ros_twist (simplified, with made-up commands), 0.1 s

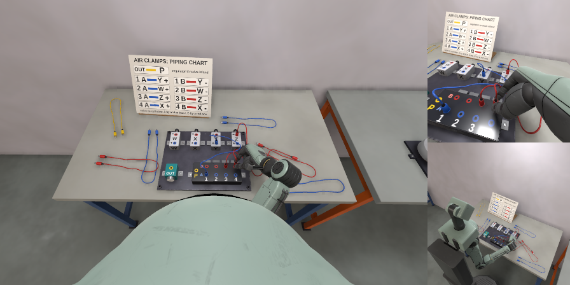R 485 -101 84, 5 49 -87, 100 -9 0, 0, tips 20 44 149, 22 71 151, 8 54 76, -13 52 67. Base. Head 0 56. Camera 101 0 810, 56 0 -83, 0 -100 0

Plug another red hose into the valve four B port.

twist: {linear: {x: -0.003, y: -0.001, z: -0.018}, angular: {x: 0.00, y: 0.00, z: 0.00}}
gripper: {position: 0.000}
thumb: {thumb_x: 0.000, thumb_y: 0.000, thumb_z: 0.000}
index: {index_x: 0.000, index_y: 0.000, index_z: 0.000}
middle: {middle_x: 0.000, middle_y: 0.000, middle_z: 0.000}
ring: {ring_x: 0.000, ring_y: 0.000, ring_z: 0.000}
cmd_vel: {linear: {x: 0.000, y: 0.000}, angular: {z: 0.00}}
head: {pan: 0.00, tilt: 0.00}
